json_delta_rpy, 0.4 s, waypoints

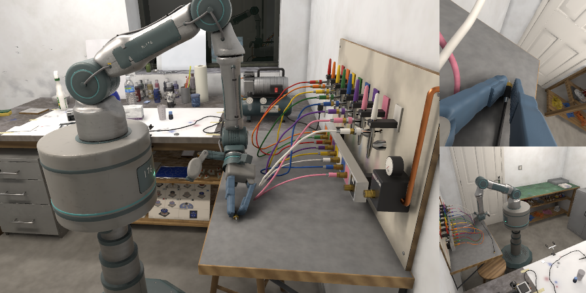R 464 -184 869, 5 -85 -52, -96 -18 21, 12. Base. Camera 543 -915 1363, -14 91 -38, 99 13 -4

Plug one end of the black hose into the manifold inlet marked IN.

{"arm": {"position": {"x": -1.1, "y": -65.4, "z": 31.7}, "rotation": {"roll": 0.0, "pitch": 1.7, "yaw": 6.5}, "grip": 0.09}, "base": {"forward": -0.1, "left": 0.0, "turn_left": 0.0}}
